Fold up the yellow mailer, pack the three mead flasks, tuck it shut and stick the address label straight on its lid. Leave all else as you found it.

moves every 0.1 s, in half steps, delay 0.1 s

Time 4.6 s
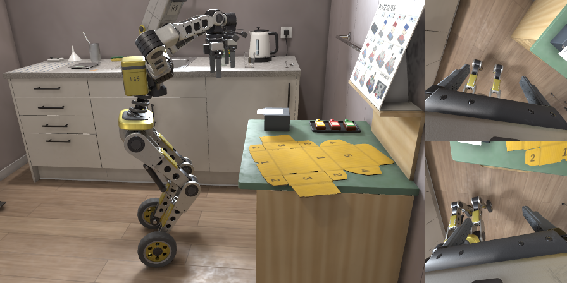C521 R500575617500600500520500402110e444538576 L518581706500600500520500402110e482536767

hold
B500500498
B500500493
B500500486
B500500478
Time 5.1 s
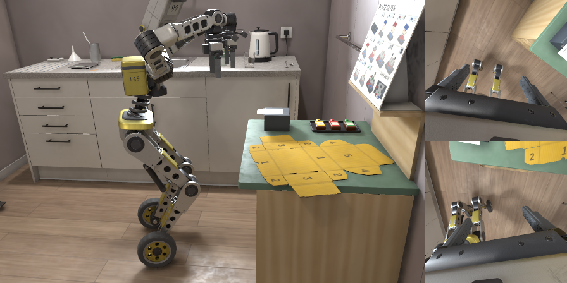C521 R500575617500600500519500402110e443538576 L518581705500600500519500402110e482536767

B500500471
R498500499 B500500465
B500500458
L500500497 B500500452
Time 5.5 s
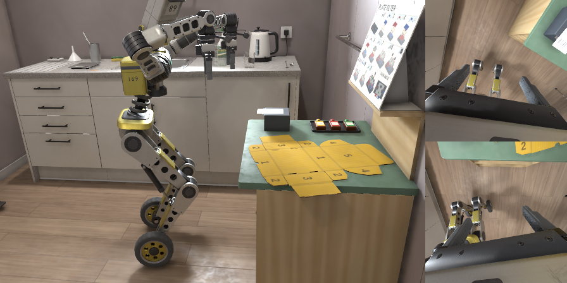C521 R491575609500600500509500400110e433538574 L518581695500600500509500400110e488536761

B500500446
B500500441
R498500499 B500500436
B500500432
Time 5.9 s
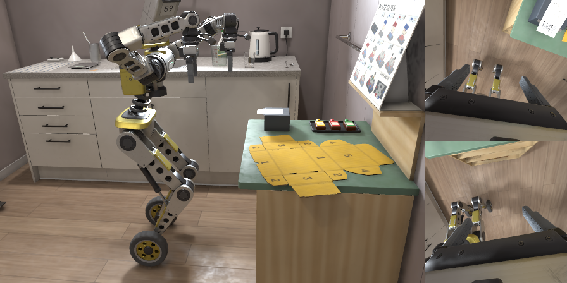C521 R476575597500600500492500400110e413538573 L517581677500600500492500400110e498536748

B500500428
B500500425
B500500422
B500500420
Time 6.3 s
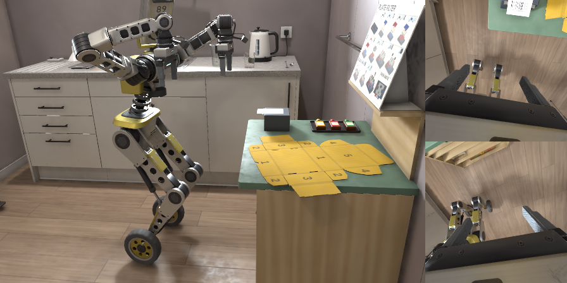C521 R452575587500600500470500405110e386538577 L511581655500600500470500405110e508536729

B500500419
B500500418
B500500417
B500500418
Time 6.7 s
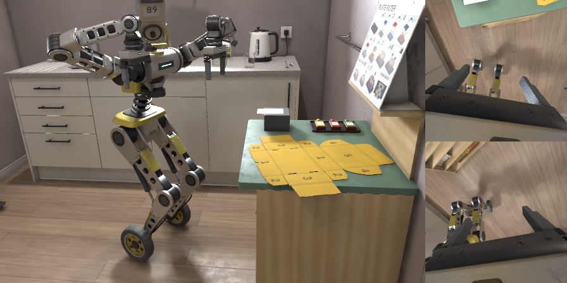C521 R424575581500600500447500415110e358538588 L498581633500600500447500415110e514536706

B500500419
L500500500 B500500421
B500500423
B500500426
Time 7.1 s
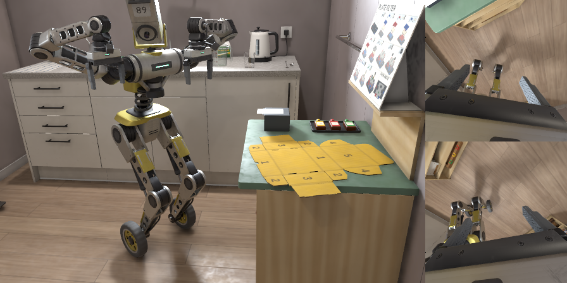C521 R396575583500600500428500431110e334538606 L481581615500600500428500431110e514536681

B500500429
B500500433
B500500438
B500500443
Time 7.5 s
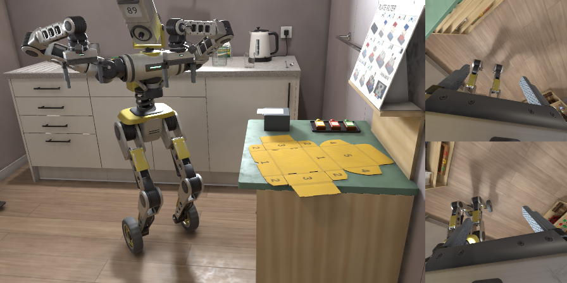C521 R376575589500600500416500446110e317538627 L464581605500600500416500446110e509536660

B500500448
B500500454
R501500498 B500500461
L502500501 B500500467
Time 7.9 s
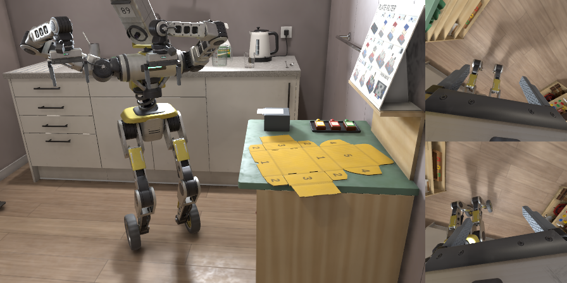C521 R358575598500600500408500462110e307538644 L448581598500600500408500462110e502536646

B500500474
B500500481
B500500488
R503500500 L503500500
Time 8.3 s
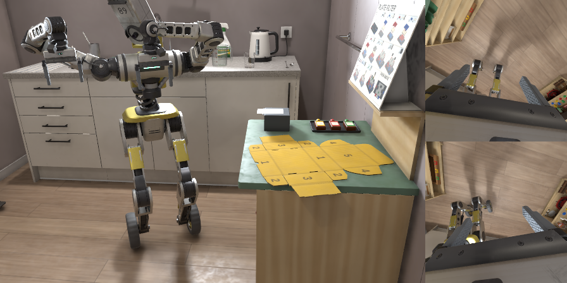C521 R351575602500600500405500468110e304538653 L441581596500600500405500468110e498536639

B504500499
B513500500
B523500500
B532500500
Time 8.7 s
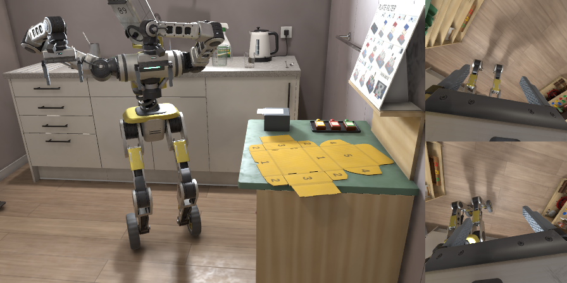C521 R352574600500600500405500469110e304538652 L442580593500600500405500469110e499536636

B541500500
B549500500
B555500499
B560500499
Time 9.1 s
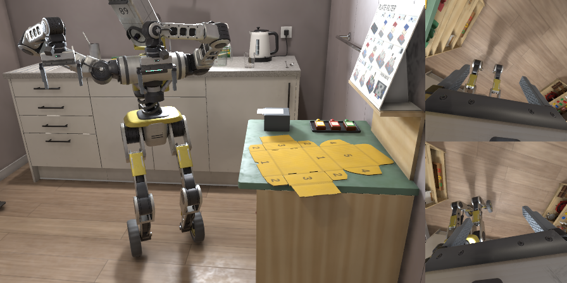C521 R358575581500600500405500469110e310538636 L448580574500600500405500469110e504536620

B564500500
B566500500
B567500500
B567500500
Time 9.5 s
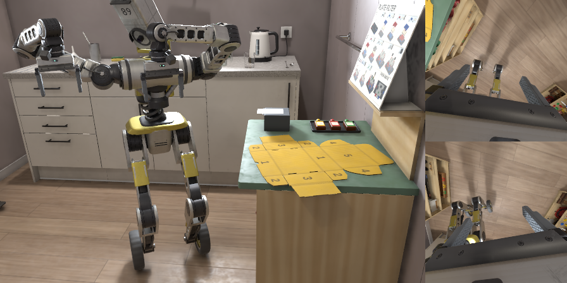C521 R366575558500600500405500469110e318538609 L455581550500600500405500469110e512536593

B565500500
B562500500
B557500499
B551500499
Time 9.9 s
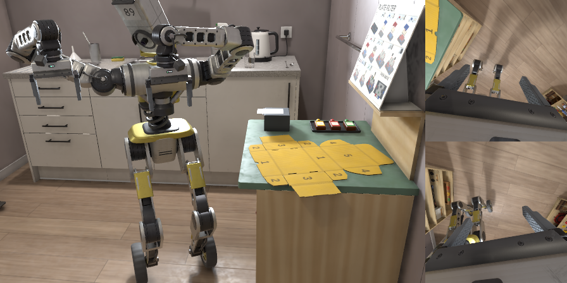C521 R375575527500600500405500469110e327538582 L465581520500600500405500469110e521536566

B544500500
B537500500
B528500500
B518500500
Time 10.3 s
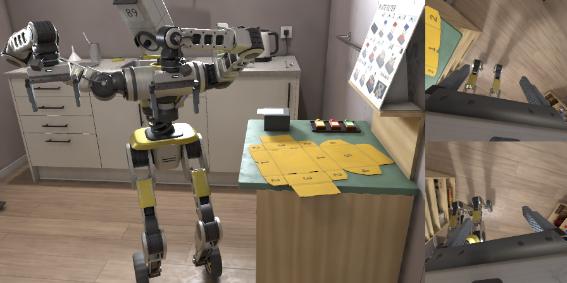C521 R381575509500600500405500470110e333538563 L471581502500600500405500469110e527536546

B508500500
B502500504
B500500512
B500500523
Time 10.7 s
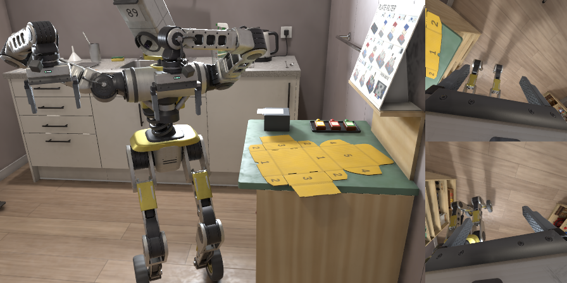C521 R382575506500600500405500469110e335538557 L472581499500600500405500469110e529536542

R501500498 B500500534
B500500544
B500500552
R501500498 L503500500 B500500560
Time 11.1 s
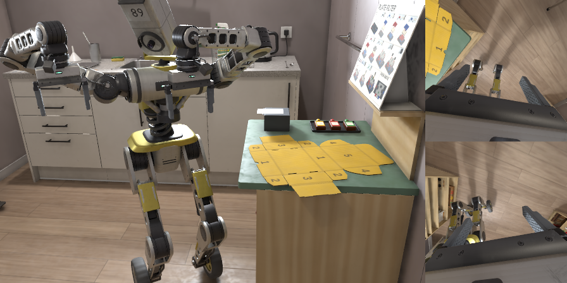C521 R391575500500600500408500460110e339538547 L482581502500600500408500460110e534536550

B500500566
L502500501 B500500571
B500500575
R502500501 B500500577
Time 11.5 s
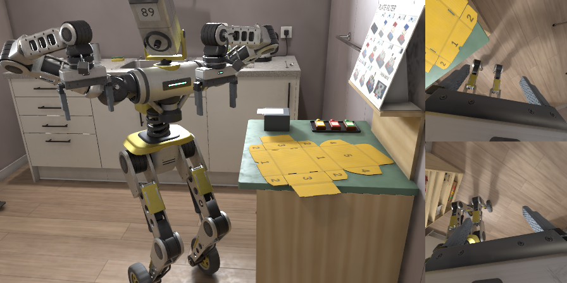C521 R412575491500600500418500443110e352538526 L500581510500600500418500442110e542536568

B500500578
B500500577
B500500574
B500500569
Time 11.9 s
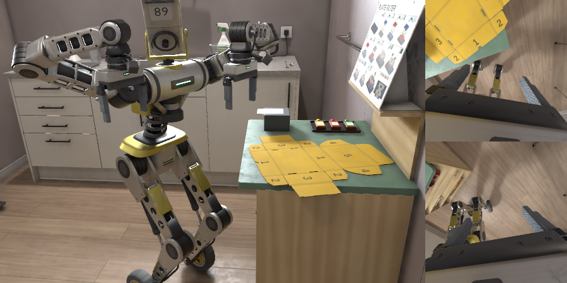C521 R442575485500600500436500423110e372538505 L521581527500600500436500423110e546536591

B500500563
B500500556
R498500499 B500500548
B500500539
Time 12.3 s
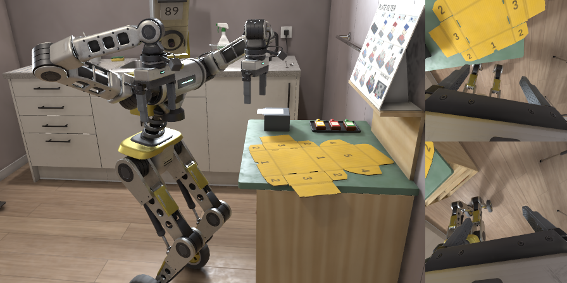C521 R461575485500600500450500413110e391538491 L532581540500600500450500413110e546536611

L498500499 B500500529
B500500519
R497500500
L500500497
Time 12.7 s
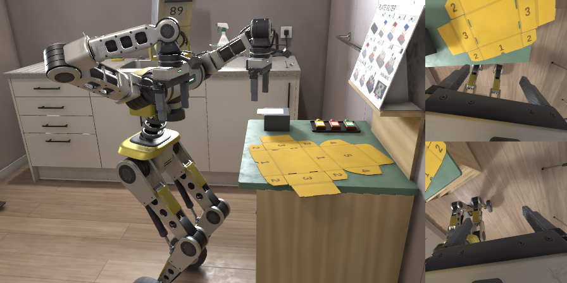C521 R471575487500600500459500409110e401538486 L537581549500600500459500409110e544536620

hold
L500500500
hold
hold
hold
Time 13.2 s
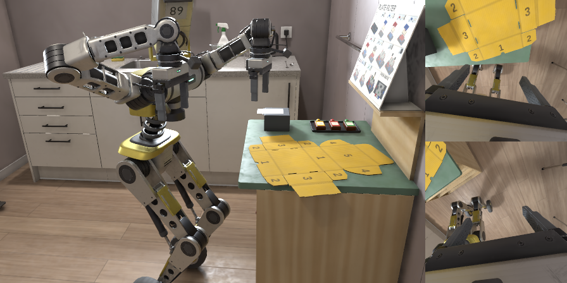C521 R471575487500600500459500409110e401538486 L537581548500600500459500409110e544536619

hold
L503500497498500499500
L509502492494502495500
L515502484491506492500
L522502479486508489500
L528500472483510483500
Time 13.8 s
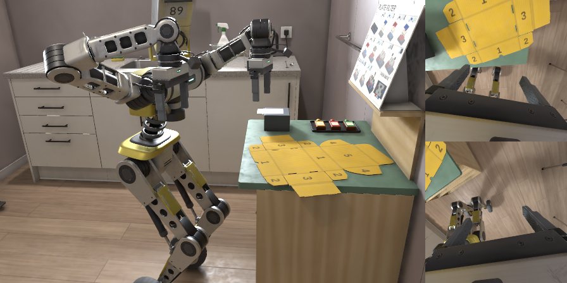C521 R471575487500600500459500409110e401538486 L539581547503600496457497410110e544537620

L534496465481512479500
L539492459478516477500
L544488456473520473500
L548480451470524467500
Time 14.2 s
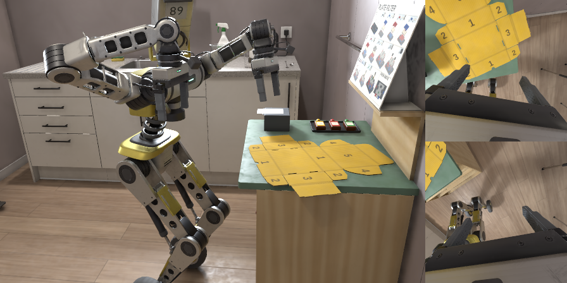C521 R471575487500600500459500409110e401538486 L546580539516597480448491415110e545537621

L547470446469528462500
L544460440469532456500
L539448439468536451500
L533436441468542445500
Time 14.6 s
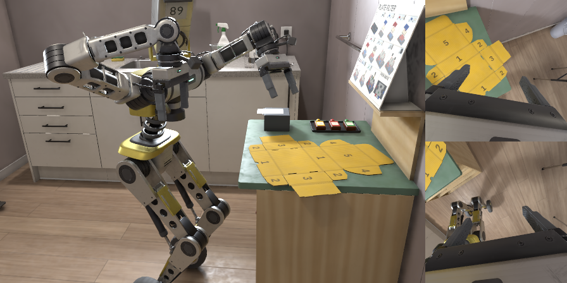C521 R471575487500600500459500409110e401538486 L555575529532585457431489428110e546538623

L520426444467546439500
L505418447469550433500
L487412453471554425500
L466408462475556417500
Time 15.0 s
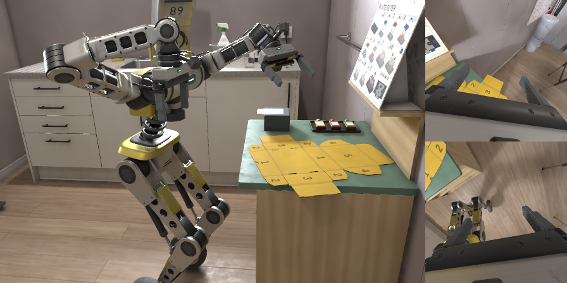C521 R471575487500600500459500409110e401538486 L560558514542548423410514460110e548540627

L445412473475558410500
L425422485478560404500
L405440500480560398500
L392460515481560394500
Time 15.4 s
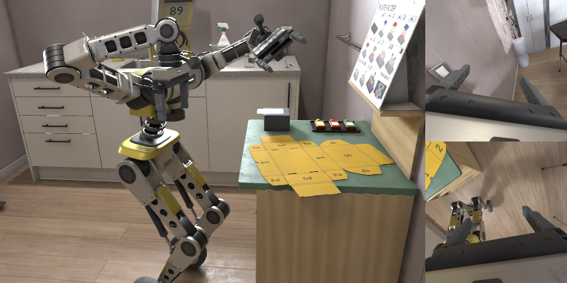C521 R471575487500600500459500409110e401538486 L549539508520508402427568490110e550542633

L382486530483560391500
L381514545482558390500
L383538557482558390500
L396564567485560392500
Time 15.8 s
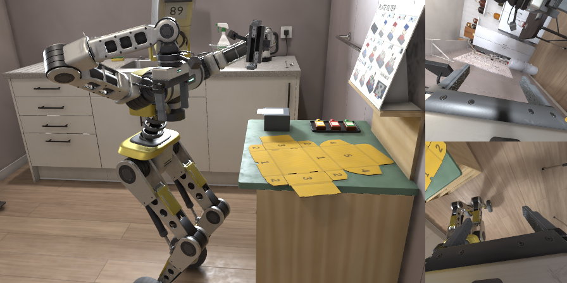C521 R471575487500600500459500409110e401538486 L524536515475495403499600495110e552544639

L411586577487560393500e505514525
L433604585488560397500
L455616590492560403500
L476618592495560408500e502510523
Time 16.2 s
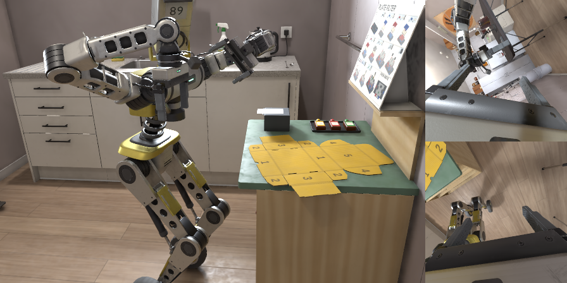C521 R471575487500600500459500409110e401538486 L505553532439520423564570468110e553547645

L499618592497560412500e504514521
L520614592503558417500e502512520
L537606590507554423500e500508518
L550592587509552430500e499506520
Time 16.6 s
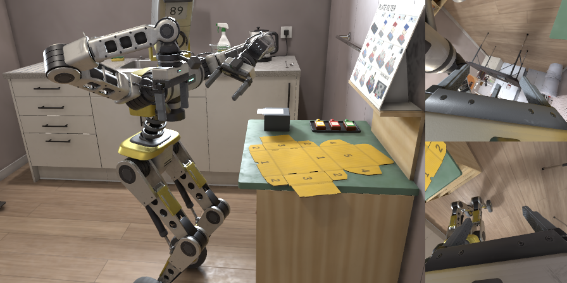C521 R471575487500600500459500409110e401538486 L504579552438561451572519433110e553549650

L559578582514548436500e499504517
L564566576516542443500e499506514
L565552569516538449500e500506513
L563540562517534454500e500504510
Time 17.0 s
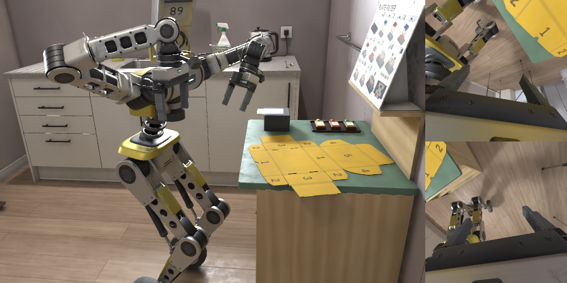C521 R471575487500600500459500409110e401538486 L515595568459587472549496413110e553551654

L559528554517528460500e500504510
L554520547517524467500e498502509
L545512540514520473500e499504507
L536508532512516479500e499502504
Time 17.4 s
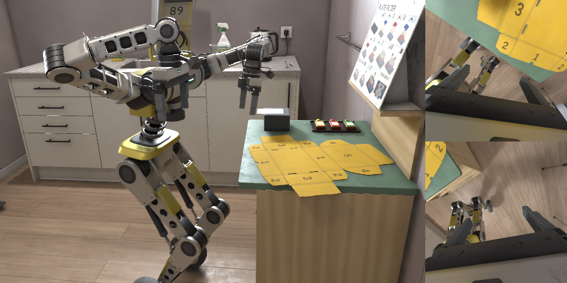C521 R471575487500600500459500409110e401538486 L530604583488599492522494403110e553552657

L527506524511510483500e500500503
L519502518507506488500e499500502
L511500509504504495500
L503500503501502498500
